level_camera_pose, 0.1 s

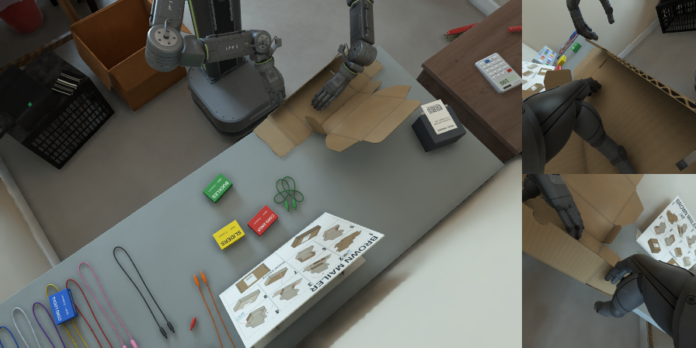R 64 1100 684, 1 100 -1, 54 -1 -84, 40, tips 13 14 104, 18 65 105, 3 69 105, -10 66 102, -23 67 92. L 257 1161 716, -1 100 -1, 78 1 62, 81, tips 13 31 89, 17 -110 89, 3 -111 90, -11 -111 87, -26 -105 69. Base. Camera 1939, 1 94 33, 100 -1 0
R516775421501600499554499416040t500500500i500500500m500500500r500500500l500500500 L564790429499600499578501562081t500500500i500500500m500500500r500500500l500500500 B500500500

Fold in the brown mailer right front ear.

R511769419503600496559495419051t500494500i500505500m500507500r500505500l500506500 L564791429500600500578500562081t499499501i500499500m501506504
